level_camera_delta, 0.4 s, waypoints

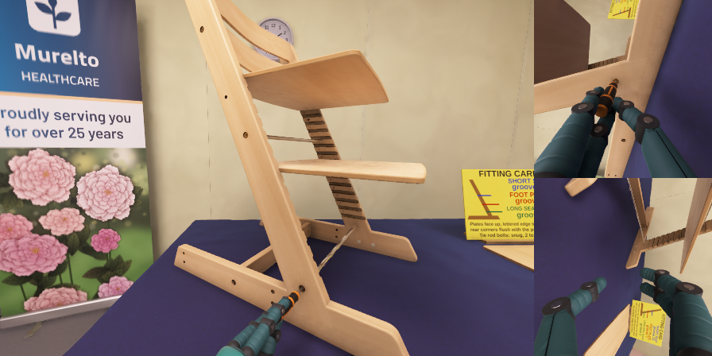R 422 141 247, -17 49 85, -11 -87 48, 46, tips 0 -32 145, 12 31 147, -12 32 146. L 15 289 325, 53 0 85, 11 99 -7, 1, tips 0 -8 147, 12 -35 158, -12 -17 157. Base. Head 5 7. Camera 363, 0 13 99, 100 0 0

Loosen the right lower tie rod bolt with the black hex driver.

R500500501500500500501t500500500i500500500m500500500 L503500502495499493499t500470476i500560482m500481500 B500500500 E500500
